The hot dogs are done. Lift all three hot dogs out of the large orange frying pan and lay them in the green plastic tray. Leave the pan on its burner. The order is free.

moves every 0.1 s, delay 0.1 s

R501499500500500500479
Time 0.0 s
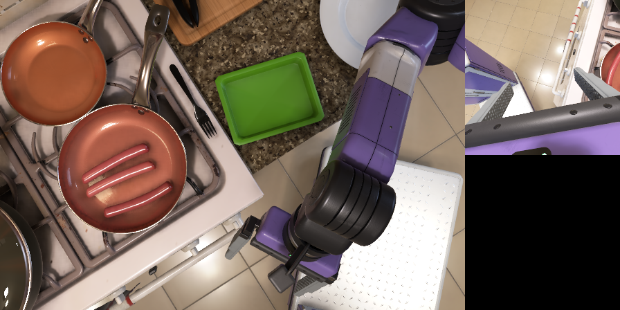C586 R514688216471586458412494548110e574668309

R492503505497502502500
R478510514493506504460
R467516523490509505460
R461518528489511506460
R458519530490513506460
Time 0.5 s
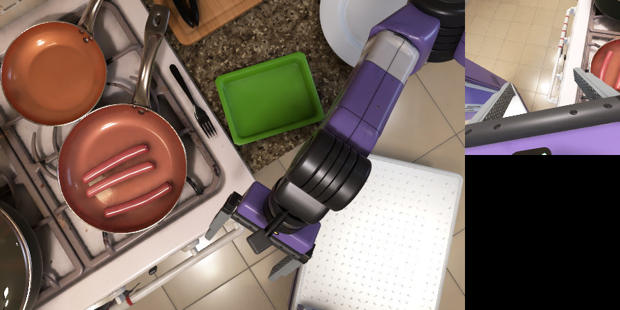C586 R503694224463579452418495557098e580675312

R458520531491514506460e519528498
R458520531493515506460e516526495
R458520532494516506479
R458520532495516505500
R459520532496516504500
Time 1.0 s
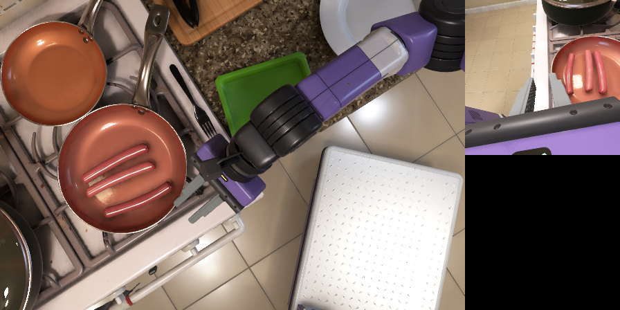C586 R480706241443568454436498577027e589688311

R459521531497515503500
R460521529498514502500
R465521525499512502500
R470519519499510502500
R480513512500506501500
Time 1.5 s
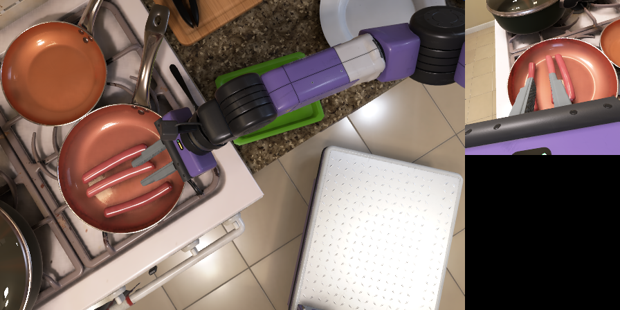C586 R460717256431564465455500589027e586690306

R492504504
hold
R501498499500501500500
hold
hold
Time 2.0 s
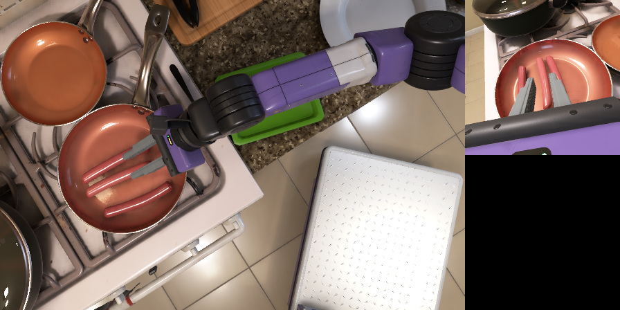C586 R455721259429564469460500592027e584690304

R494504495
R484514490
R479522488
R479524488500499501500
R483523490
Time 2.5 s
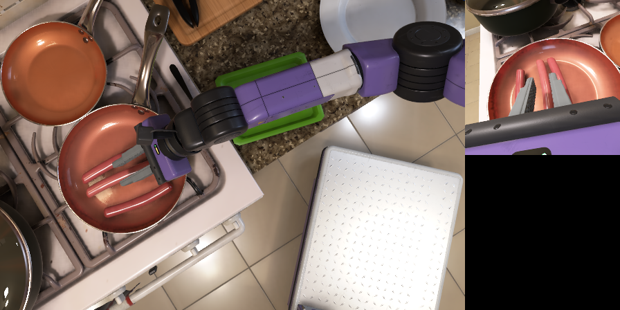C586 R448728255429564469460501592027e579688299

R489522493
R495518496
R499513498501500500497
R500508499501500500496
R500503500500500500497
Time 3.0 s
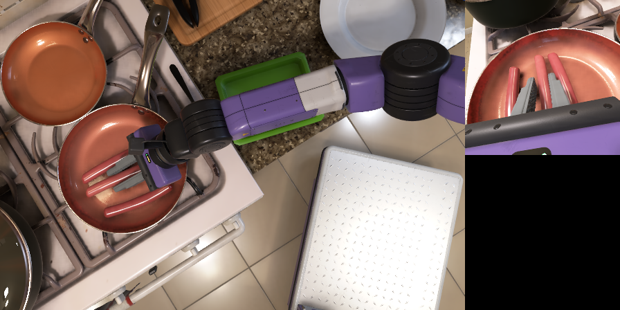C586 R443738252429563469459500591023e575687291

R501500500
R501499499500500500497
hold
R501499499500500500497
hold
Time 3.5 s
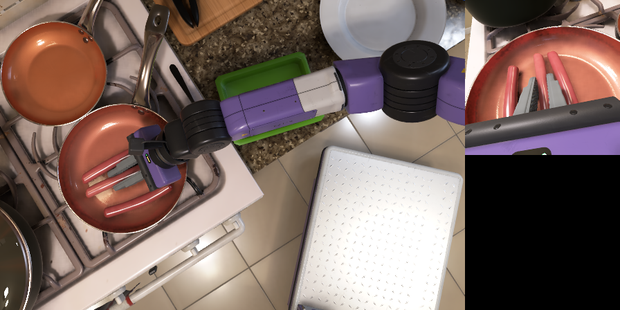C586 R443739252429563468459500591016e574687291

R501499500500500500497
hold
hold
R501496499
R501485499
R502471500
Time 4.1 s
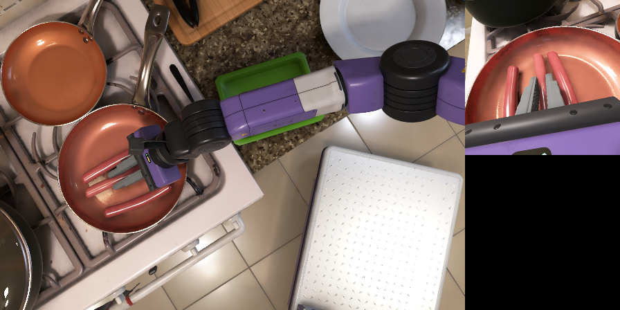C586 R443739252429563468459500591014e574687291

R508460506
R517457511e512500522
R528463518
R536472523
R540481527
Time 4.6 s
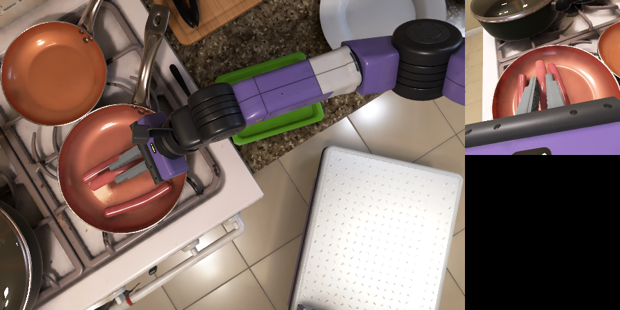C586 R450721257429563469460500591014e580687301

R542488527
R543492528
R544496528
R544499528
R543501528
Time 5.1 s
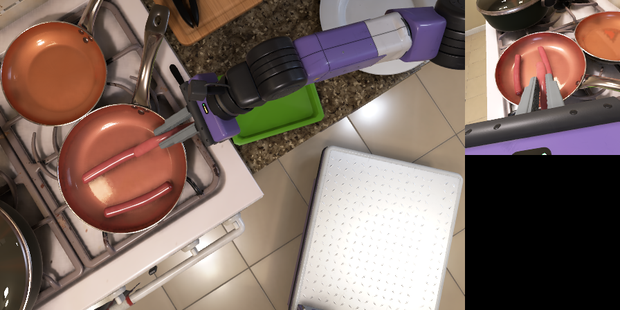C586 R472715272429563469460500592014e600695314

R543505528
R544508528
R543510528
R542512528e542518495
R541516527
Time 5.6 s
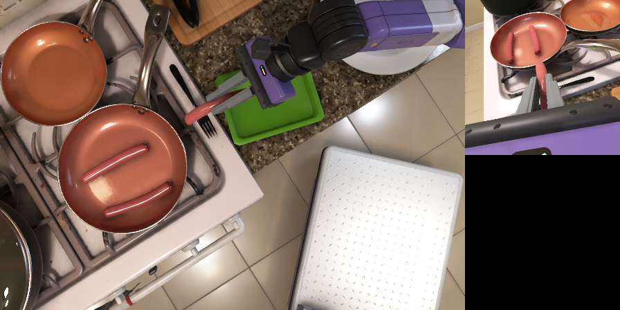C586 R495718288429563469460500592014e623705318

R540520525
R535525522
R529528518
R519529512
R511526507
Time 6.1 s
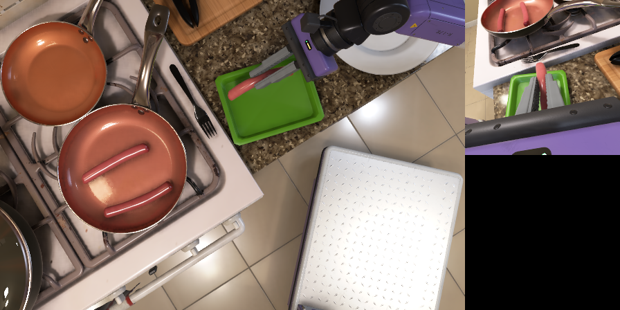C586 R513728300429563469460500591014e643714311

R505515502
hold
hold
hold
hold
